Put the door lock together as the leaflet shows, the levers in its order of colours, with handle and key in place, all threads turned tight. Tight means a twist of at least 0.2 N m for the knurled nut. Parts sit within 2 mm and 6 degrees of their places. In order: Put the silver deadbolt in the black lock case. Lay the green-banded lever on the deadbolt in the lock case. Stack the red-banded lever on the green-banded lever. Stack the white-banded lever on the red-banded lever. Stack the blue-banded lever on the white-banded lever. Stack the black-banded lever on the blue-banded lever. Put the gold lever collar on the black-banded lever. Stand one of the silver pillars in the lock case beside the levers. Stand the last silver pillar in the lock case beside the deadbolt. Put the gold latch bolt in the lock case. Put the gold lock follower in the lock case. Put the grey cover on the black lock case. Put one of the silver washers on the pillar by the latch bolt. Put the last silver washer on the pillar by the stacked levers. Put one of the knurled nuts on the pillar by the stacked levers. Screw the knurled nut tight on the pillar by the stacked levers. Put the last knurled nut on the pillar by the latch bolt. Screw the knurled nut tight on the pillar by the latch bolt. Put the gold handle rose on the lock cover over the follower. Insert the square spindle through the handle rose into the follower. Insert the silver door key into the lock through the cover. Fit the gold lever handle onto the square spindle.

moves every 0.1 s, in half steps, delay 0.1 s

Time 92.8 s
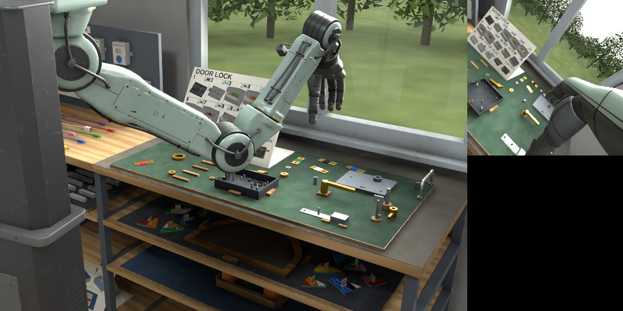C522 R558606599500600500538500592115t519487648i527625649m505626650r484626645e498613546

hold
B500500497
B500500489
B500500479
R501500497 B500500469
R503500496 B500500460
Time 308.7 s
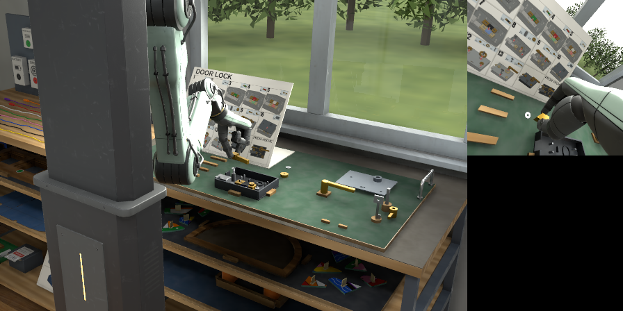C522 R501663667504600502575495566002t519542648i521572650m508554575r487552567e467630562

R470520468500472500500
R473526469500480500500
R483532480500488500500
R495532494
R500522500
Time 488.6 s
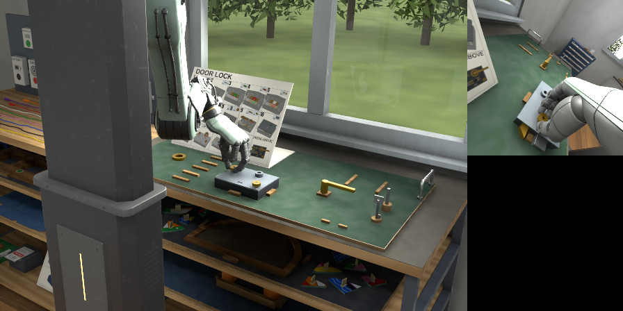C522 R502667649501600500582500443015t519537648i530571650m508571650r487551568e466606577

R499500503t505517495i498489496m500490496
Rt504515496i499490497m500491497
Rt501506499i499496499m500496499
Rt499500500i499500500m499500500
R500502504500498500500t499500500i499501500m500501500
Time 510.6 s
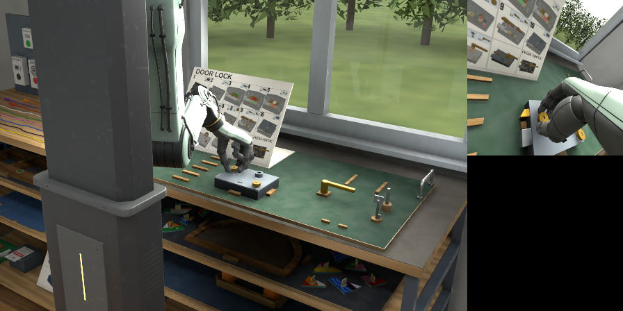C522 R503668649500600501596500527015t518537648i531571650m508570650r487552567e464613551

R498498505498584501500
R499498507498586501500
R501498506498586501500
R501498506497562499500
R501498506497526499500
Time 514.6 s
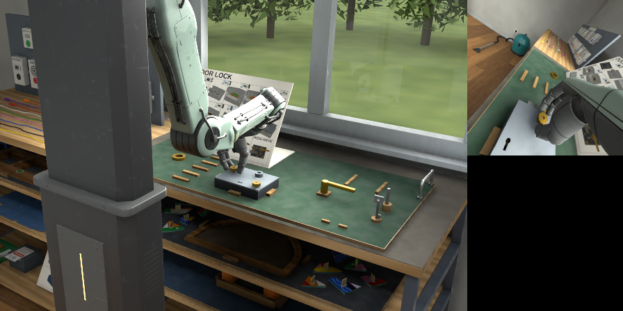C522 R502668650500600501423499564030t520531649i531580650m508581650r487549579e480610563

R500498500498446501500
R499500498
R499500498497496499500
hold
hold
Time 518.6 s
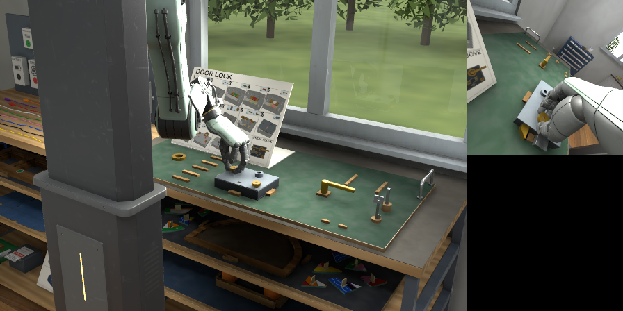C522 R502668649501600500582499443015t518536649i531570650m508570650r486552567e466606578

hold
hold
Rt504511498i499494498m500494498
R501498506501498502500t500502500i500499500m500499500
R501498506501496502500t500499500i500501500m500501500
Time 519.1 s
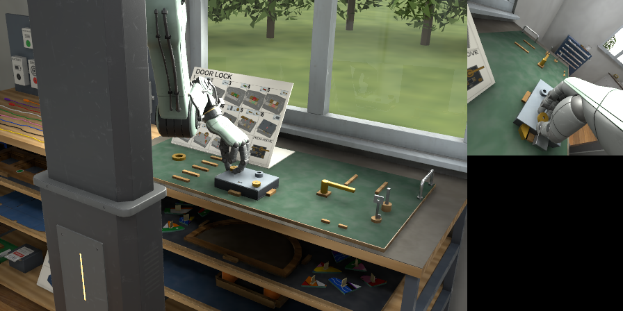C522 R502668649501600500581499441015t519537648i531571650m508570650r486552567e467606579

R501498506500492500500
R500500504500488500500t500499500
R499500503500480500500t500499500i500501500m500500499
R499500503500452500500t500496500i500504500m500503499
R499500503500424500500t501494500i500510499m500509499r500498505
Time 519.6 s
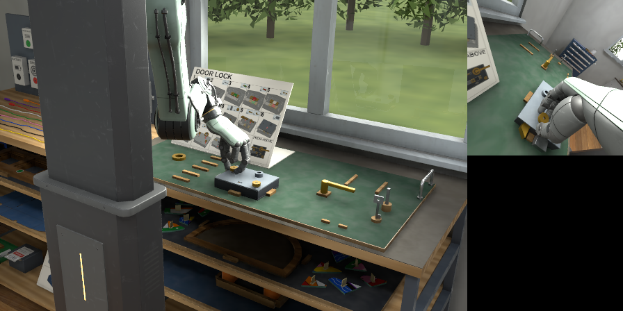C522 R502668649500600500586500449019t518534649i531573650m508573650r486552567e466607576

R498498501500414500500t501496500i500508499m500510499r500499506
R500500500500416500500t501499500r500499506
R502502499500420500500t501502500i500501500m500501500r501499506
R499500498502426499500r501499505
R499500498502430499500r500498505
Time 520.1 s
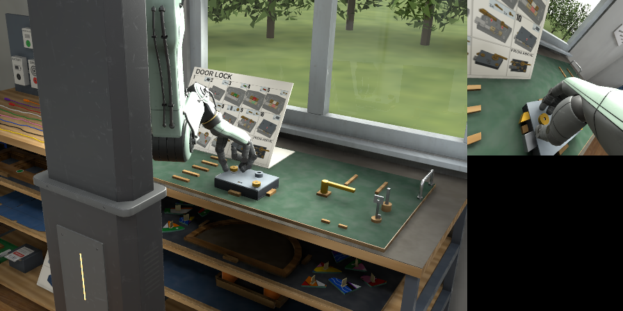C522 R502668650500600499598500522033t519530649i531581650m508583649r486550574e465613554

R499502498500436500500r500499503
R500502500500442500500r500499502
R502500499501446502500
R502500499501448502500
R500502500503448501500
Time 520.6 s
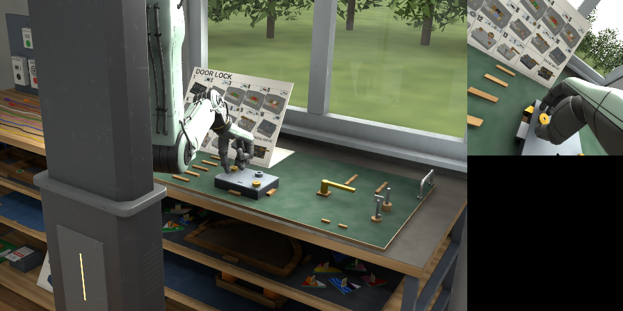C522 R502668650500600500568500573031t519532649i531581650m508581649r487548579e464614541

R500502500502448499500
R500500500500450500500
R500500500500450500500
R502500499500448500500
R502500499499448503500
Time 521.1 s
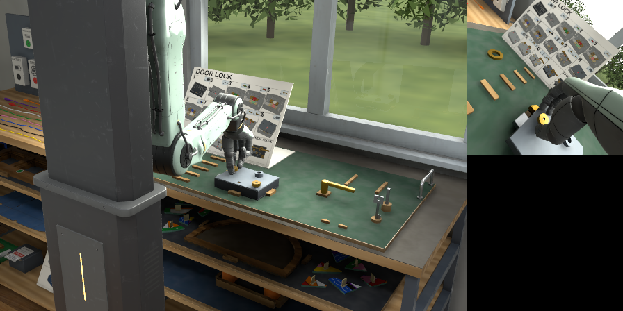C522 R502668650501600501526499597031t519532649i531581650m508581649r487548580e464614540

R500502500499448503500
R500500500500444500500
R500500500500440500500
R500500500498434501500
R503500501498430501500
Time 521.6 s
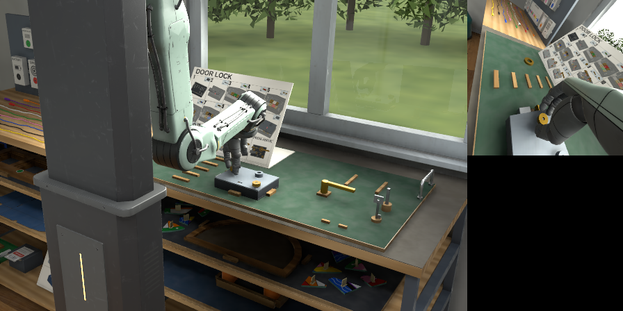C522 R502668650500600501473499596031t519532649i531581650m508581649r487548580e470613549

R503500501498422501500
R500502500498416501500
R500500500498412501500
R500500500498412501500
R500498500498442501500
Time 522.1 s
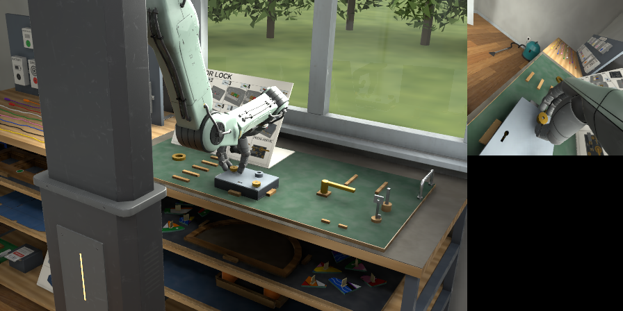C522 R502668650500600501414499551031t520532649i531581650m508581649r487548580e483608567

R500498500497478499500
hold
hold
hold
hold
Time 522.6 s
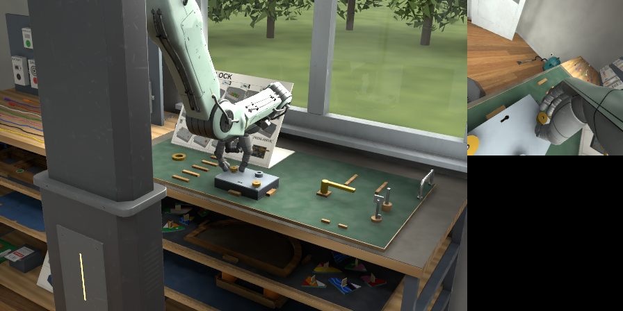C522 R502668650500600500404500527031t520532649i531581650m508581649r487548580e487604575

R500502500t500503500i500498500m500498500
R500502500500502500500t500505500i500496500m500496500
R499500498500504500500
R499500498500508500500t500504500i500496500m500496500
R500500500500516500500t500499500i500496501m500496501
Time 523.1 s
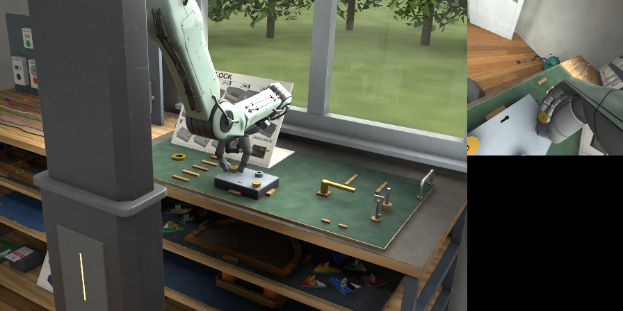C522 R502668650500600500404500529024t520535649i531578650m508578649r487548580e487604574

R500500500500528500500i500496501
R500500500500554500500i500495500m500496500
R499502498500578500500i499499499m500495500
R499500498502586499500m500495500
R499500498502582499500m500495500
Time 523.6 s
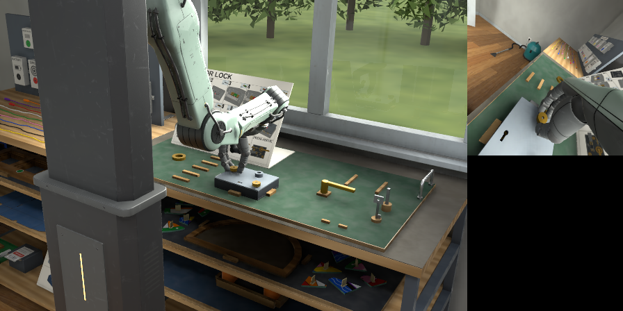C522 R502668650499600499419500558021t519534649i531573651m508573650r487548580e481609564

R500500500502576499500t501505499i500497500m500499499
R500500500502570499500t501512497i500494499m500496497r500500497
R500500500502564499500t502518495i499491497m500494496r500500496
R500500500501562497500t503519495i499492497m500493496
R498500501501558497500i498492497m500493497r500500496
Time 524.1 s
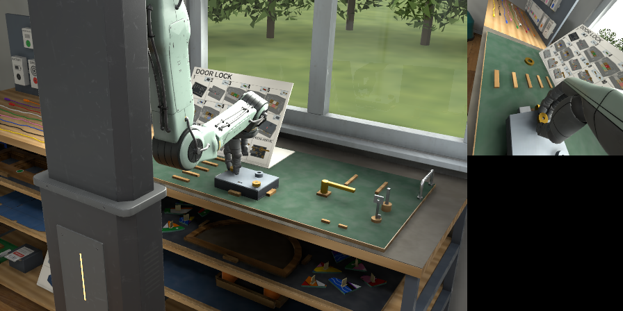C522 R502668650499600500478500598017t518535648i531572650m508570649r487548578e468614547

R498500501502554499500
R498500501500552500500r500500497
R499498503499552498500t504517495r500501497
R498500501501552497500
R498500501502550499500t505517495r500501497
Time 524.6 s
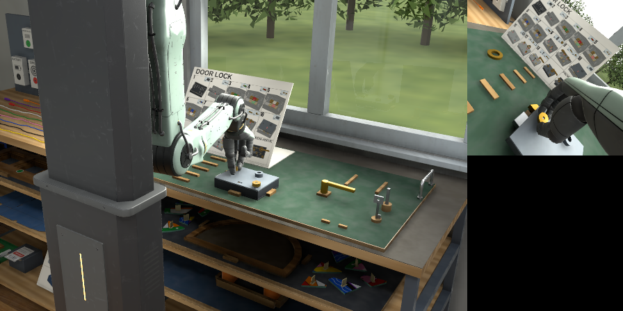C522 R503668649499600500531500595016t518536648i530572649m508570649r487548573e464614540

R497498504500550500500
R497498504499554498500i499491497r500501497
R497498504499556498500
R497498504500556500500
R497498504500560500500r500502499
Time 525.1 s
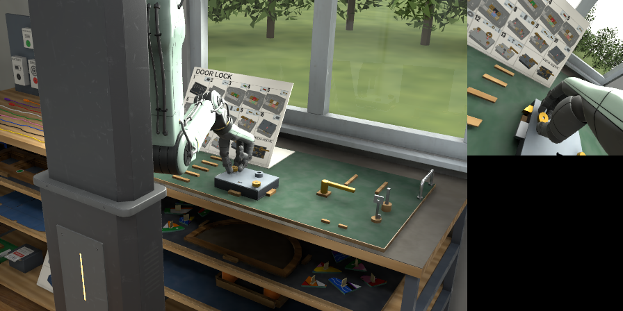C522 R503668649500600501576500565016t518536648i531572649m508570649r487550568e464614542

R498498505499566498500
R498498505497570499500
R498498505498576501500
R498498505500582500500
R498498505499586498500
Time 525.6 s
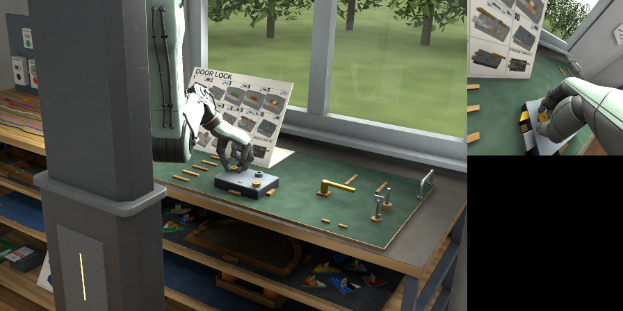C522 R503668649500600501600500506016t518536648i531572649m508570649r487552567e465612557

R499498507497588499500
R499498507498578501500
R499498507498544501500
Rt506516496i498490497
hold
